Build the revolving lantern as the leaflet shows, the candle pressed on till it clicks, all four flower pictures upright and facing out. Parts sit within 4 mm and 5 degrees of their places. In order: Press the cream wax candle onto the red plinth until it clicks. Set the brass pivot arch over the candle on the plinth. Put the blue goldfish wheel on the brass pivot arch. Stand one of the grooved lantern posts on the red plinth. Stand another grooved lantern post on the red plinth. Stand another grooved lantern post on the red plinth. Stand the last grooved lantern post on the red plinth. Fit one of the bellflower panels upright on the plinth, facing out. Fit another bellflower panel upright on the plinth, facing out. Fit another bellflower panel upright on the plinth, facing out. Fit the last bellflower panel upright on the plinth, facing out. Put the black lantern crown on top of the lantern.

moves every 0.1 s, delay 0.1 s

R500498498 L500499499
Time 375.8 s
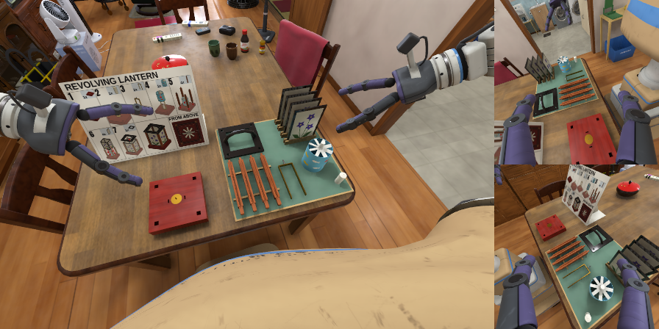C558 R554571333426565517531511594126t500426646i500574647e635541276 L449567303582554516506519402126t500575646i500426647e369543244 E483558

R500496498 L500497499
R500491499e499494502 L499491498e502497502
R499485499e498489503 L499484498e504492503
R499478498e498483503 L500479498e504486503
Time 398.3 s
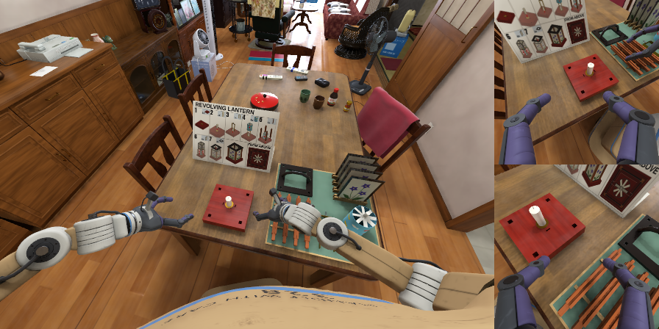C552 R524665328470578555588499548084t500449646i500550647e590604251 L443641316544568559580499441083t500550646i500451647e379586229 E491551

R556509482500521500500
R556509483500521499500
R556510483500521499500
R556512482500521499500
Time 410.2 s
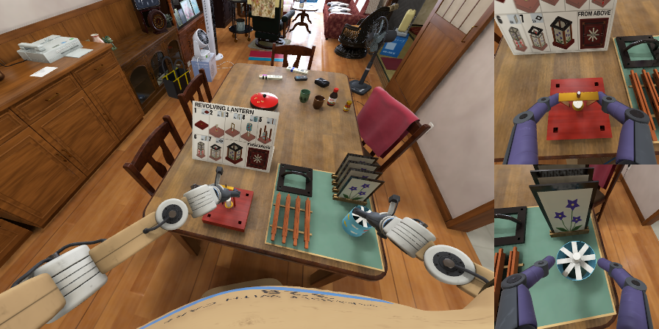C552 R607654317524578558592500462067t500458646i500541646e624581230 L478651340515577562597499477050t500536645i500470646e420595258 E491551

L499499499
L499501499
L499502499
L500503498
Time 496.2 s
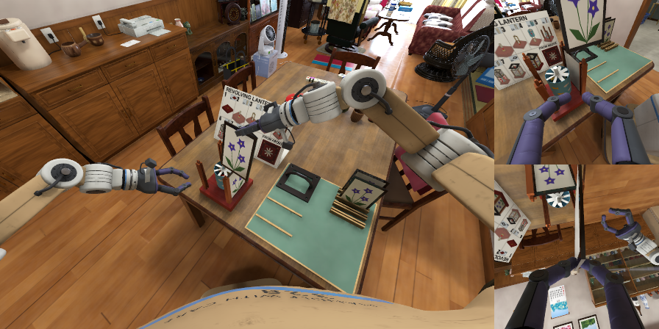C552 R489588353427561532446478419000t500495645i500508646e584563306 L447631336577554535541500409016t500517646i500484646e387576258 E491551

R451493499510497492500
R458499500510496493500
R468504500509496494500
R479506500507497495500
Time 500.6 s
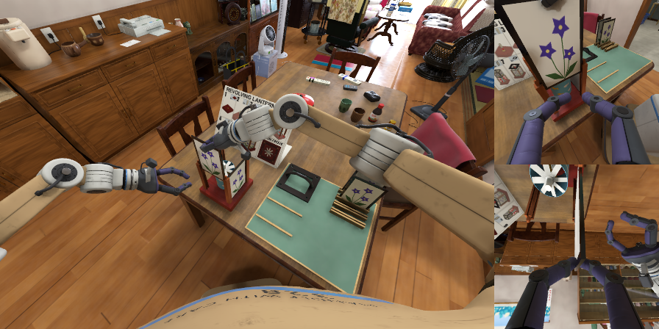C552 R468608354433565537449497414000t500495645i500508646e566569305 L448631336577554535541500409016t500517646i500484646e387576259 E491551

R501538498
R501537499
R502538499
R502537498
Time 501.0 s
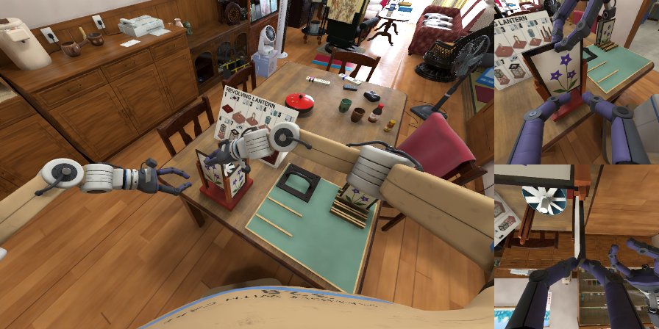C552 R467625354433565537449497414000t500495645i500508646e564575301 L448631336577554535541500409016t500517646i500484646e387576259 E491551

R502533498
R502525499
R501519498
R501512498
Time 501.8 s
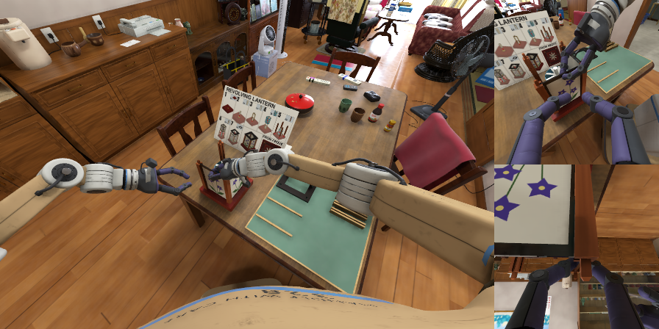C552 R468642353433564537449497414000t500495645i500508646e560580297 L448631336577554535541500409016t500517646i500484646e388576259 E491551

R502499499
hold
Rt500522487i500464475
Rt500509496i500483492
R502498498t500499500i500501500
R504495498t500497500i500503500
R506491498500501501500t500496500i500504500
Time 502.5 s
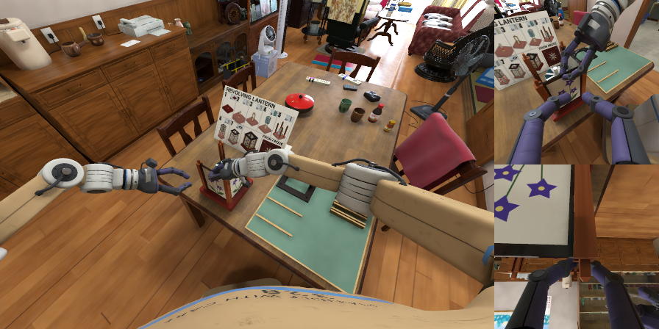C552 R468641353433565537449497414001t500493646i500510646e561580297 L448631336577554535541500409016t500517646i500484646e388576259 E491551

R511486500500505502500t500491500i500508500
R518482502500509503500t500491500i500507500
R527477507500514505500t500494500i500504500
R535475512501519507500
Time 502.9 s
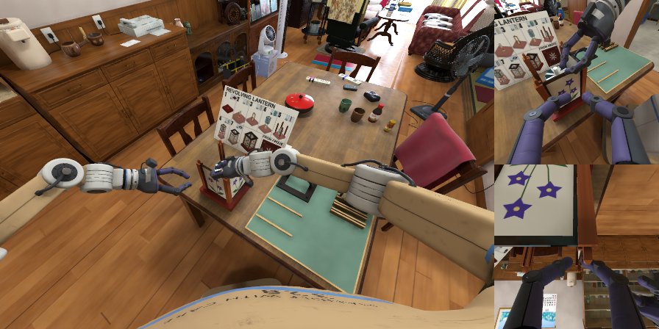C552 R474635354435563544441495419017t500483645i500517646e570582296 L448631336577554535541500409016t500517646i500484646e388576259 E491551

R541477517500525509500
R546480520499529510500
R549483520498531511500
R551486518498532511500
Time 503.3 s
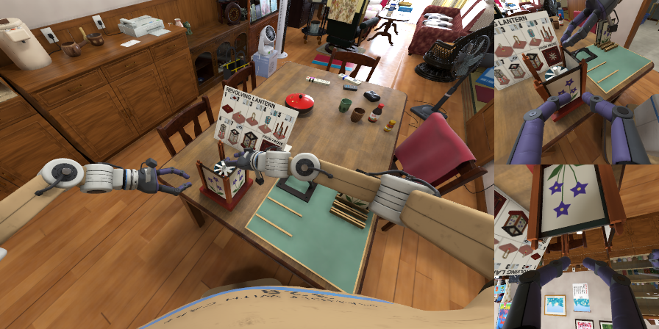C552 R491626363448556565417485446019t500482646i500517646e582586291 L448631336577554535541500409016t500517646i500484646e387576259 E491551

R553489515496531511500
R554491513495531511500e513504492
R554493511494530511500
R556496509492530511500
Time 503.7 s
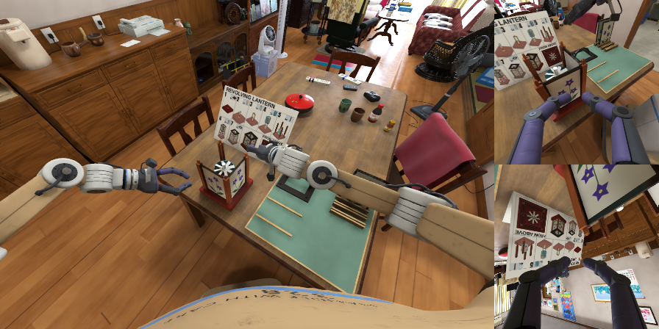C552 R514622370472555579406469488019t500482646i500517646e589588286 L448631336577554535541500409016t500517646i500484646e387576259 E491551

R557498506491530511500
R558500503490530512500
R556502500490529513500
R556503498489529514500
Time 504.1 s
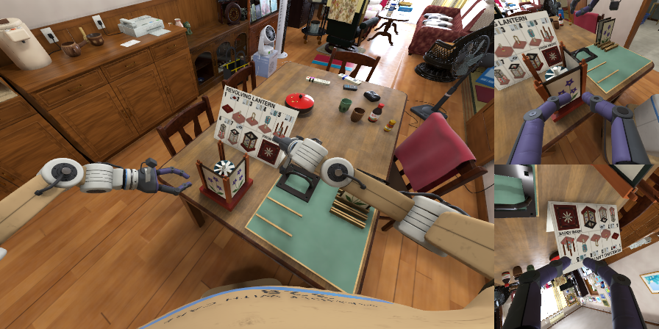C552 R538622372495563578417454531019t500482646i500517646e591592280 L448631336577554535541500409016t500517646i500484646e387576259 E491551

R557506495487530515500
R557508492486529516500
R555510489486529517500
R553512487485529518500
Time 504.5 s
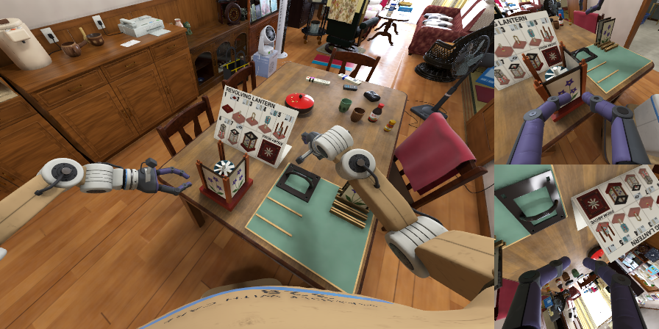C552 R563625370509577563450448569019t500482646i500517646e582599272 L448631336577554535541500409016t500517646i500484646e387576259 E491551

R552513485485529519500
R551515483484528521500
R548515481484527522500
R543514481485526522500
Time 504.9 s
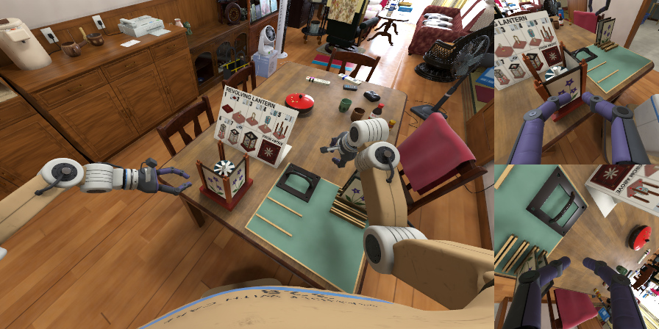C552 R585632363505591541497459591019t500482646i500517646e573599276 L448631336577554535541500409016t500517646i500484646e387576259 E491551

R541514481485526523500
R537513481486524524500
R530511483488520521500
R523508486491516517500
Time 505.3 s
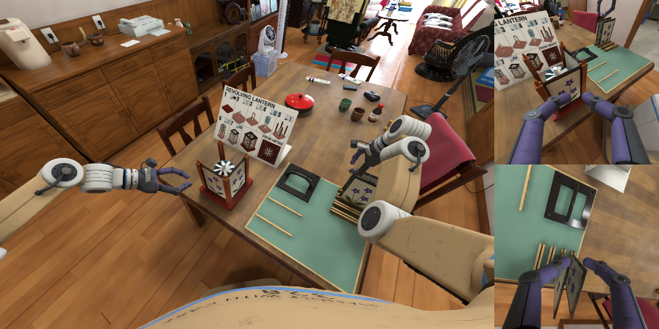C552 R601638355484596523540485590019t500482646i500517646e576592285 L448631336577554535541500409016t500517646i500484646e387576259 E491551

R515505490494512512500
R509502493496507507500
R504499496498503503500
hold
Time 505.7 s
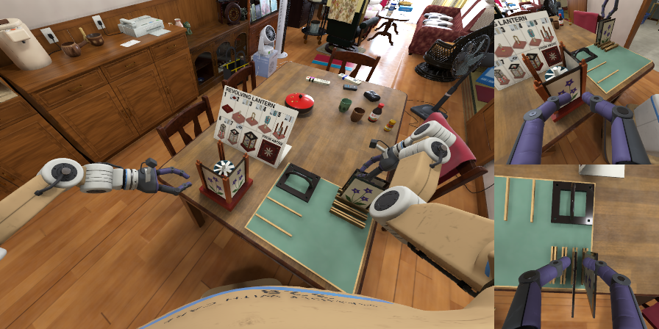C552 R607640352472594519554500584019t500482646i500517646e581589288 L448631336577554535541500409016t500517646i500484646e387576259 E491551

hold
hold
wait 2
R498499499
hold
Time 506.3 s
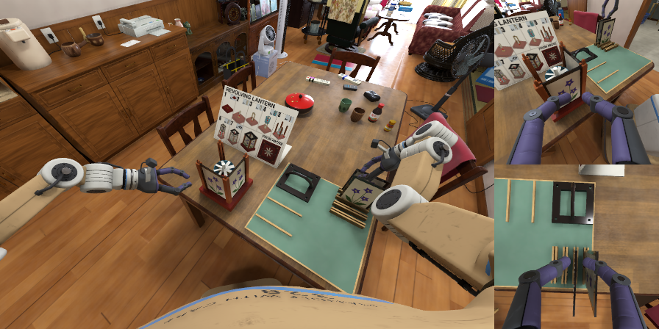C552 R607640352471594519554500584019t500482646i500517646e581589288 L448631336577554535541500409016t500517646i500484646e387576259 E491551

hold
hold
R497507499t500504500i500496500
R494516499
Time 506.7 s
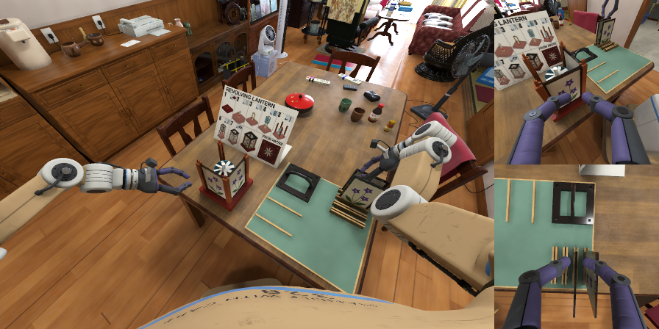C552 R606640352472594519555500584019t500482645i500517646e580589288 L448631336577554535541500409016t500517646i500484646e387576259 E491551

R493517499i500496500
R495513499t500504500i500496500
R497506499i500496500
R499501499t500504500i500496500
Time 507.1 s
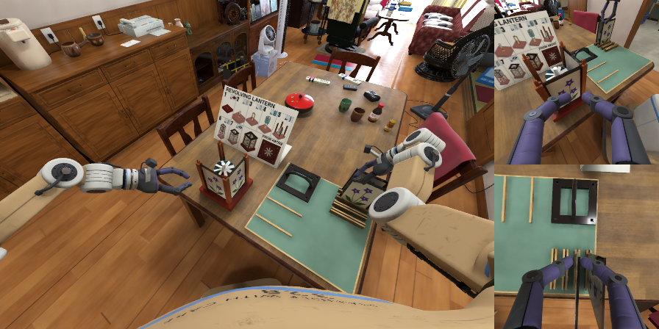C552 R604648352471594518554500584008t500488646i500512646e580590287 L448631336577554535541500409016t500517646i500484646e387576259 E491551

Rt500504500i500496500
Ri500496500
Rt500499500i500499500
Rt500510495i500484492
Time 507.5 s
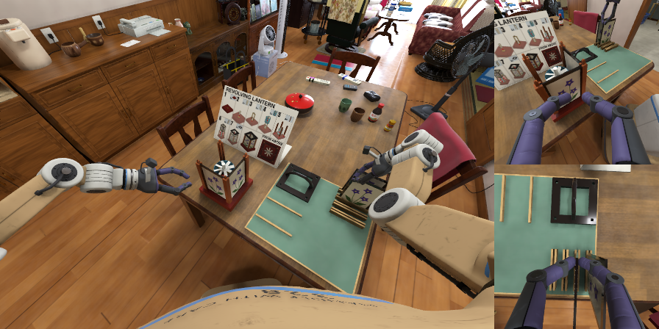C552 R604648352471594519554500584002t500491646i500509647e580590287 L448631336577554535541500409016t500517646i500484646e387576259 E491551

Rt500521488i500470481
Rt500528482i500462471
Ri500463473
hold
Rt500526484
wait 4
Re506499500
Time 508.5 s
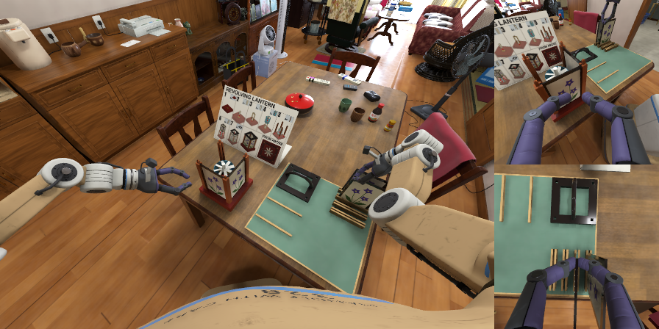C552 R604648352471594519554500584000t500493644i500507645e579590287 L448631336577554535541500409016t500517646i500484646e387576259 E491551

hold
Re509497501
R499497499 L501498499t500507500i500493500
R499493498 L503495501500500501500
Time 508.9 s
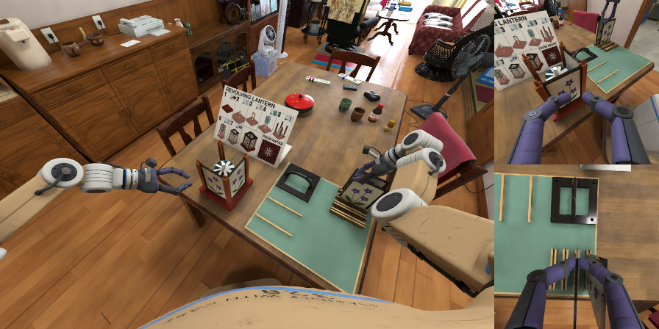C552 R604648352472594518554500584000t500493644i500507645e582590286 L448631336577554535541500409017t500517646i500484646e387576259 E491551

R499487498 L506491505501499502500
R496479496500501501500 L512485510502498504500
R492472496 L518479516503496506500
R486465499499503501500 L525472522504494508500
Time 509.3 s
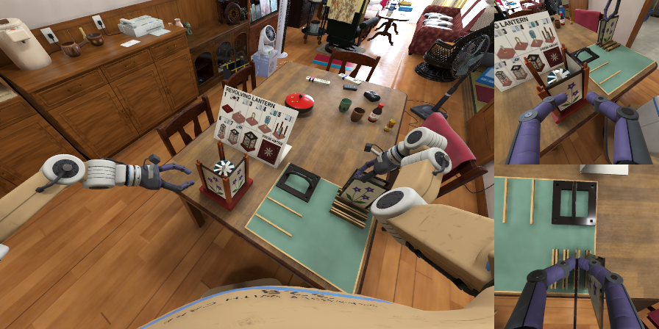C552 R603642351471594519555500583000t500493644i500507645e578590288 L451627340574556537543503410030t500523646i500477646e389575261 E491551

R480461504499505501500 L530468525505493509500
R474462511499507501500e482490513 L532465526506492509500
R468462517499510501500e482488513 L535463527508491508500
R465464522499512502500 L537464526508489506500
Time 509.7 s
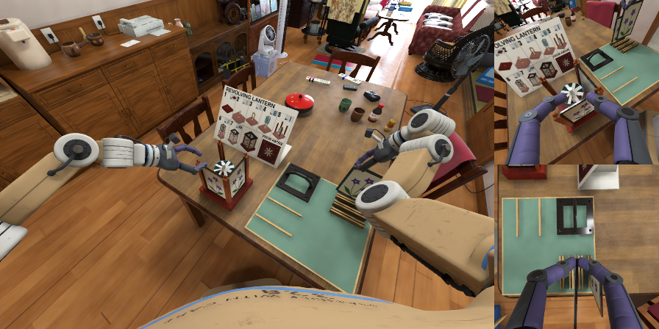C552 R594626355472594521562501578000t500493644i500507645e569587292 L464613351562562549551516416030t500523646i500477646e396572270 E491551

R463465524499513502500 L538464523509488505500
R461464525499513502500 L540464520510486504500e532492520
R460464524500514502500 L542464517511485502500
R460465521501515502500 L543465511511483499500
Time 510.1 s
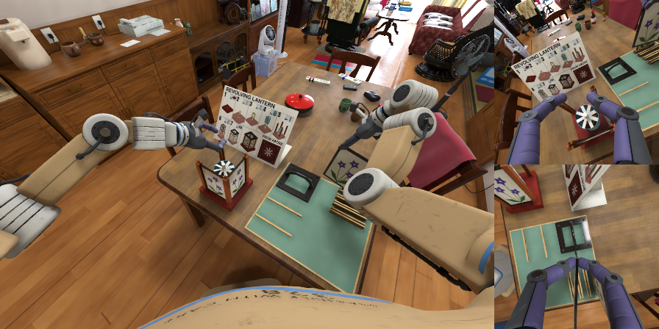C552 R578612366475594525576504565000t500493644i500507645e563582296 L480599362547558567564530429030t500524646i500477646e410570278 E491551

R459465519501515502500 L545467503512482497500
R457464518502516502500 L546470494512480493500e537498508
R456465516503517503500 L544476487512479491500e536490510
R454466514503519503500 L539483484511480489500e538483511
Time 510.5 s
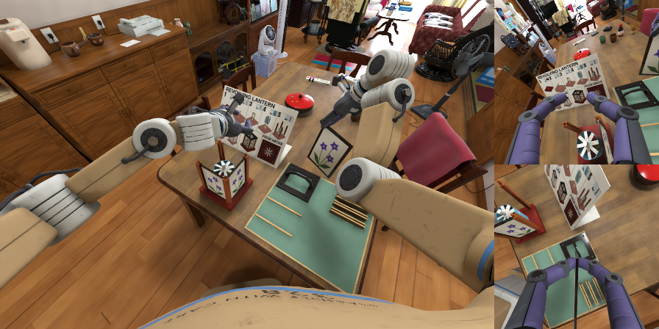C552 R560597374479593532589505545000t500493644i500507645e558577299 L499585364529543585582535454030t500524646i500477646e425569281 E491551

R453468512504520503500 L531490484509483489500e538480509
R451471510506521504500 L522495488508487491500
R449474508508523505500 L515498492506490493500
R450480505510524506500 L508499497503495496500
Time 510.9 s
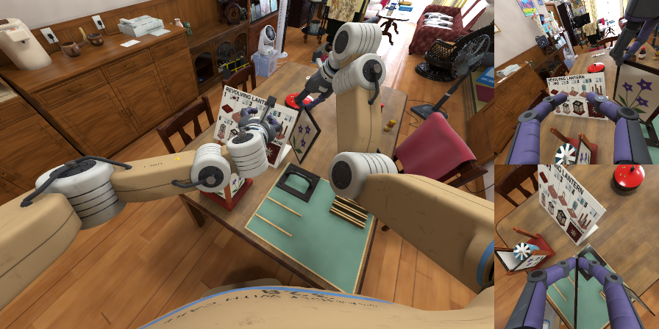C552 R540585380486589543598507516000t500493644i500507645e554573301 L511582359514529595594526478030t500524646i500477646e439562284 E491551

R452484503511524507500 L503500500501498498500
R459489501511521507500 L500500500
R469494499509517506500
R480497498507511504500
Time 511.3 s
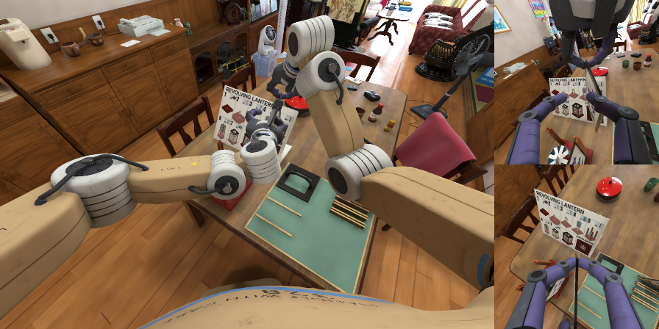C552 R522579382496581559598516485000t500494644i500507645e553572301 L513582360512527595595524482030t500523646i500477646e442561284 E491551

R488498498504506503500 Lt500501501
R494498498502503502500t500524485i500461472
hold
hold
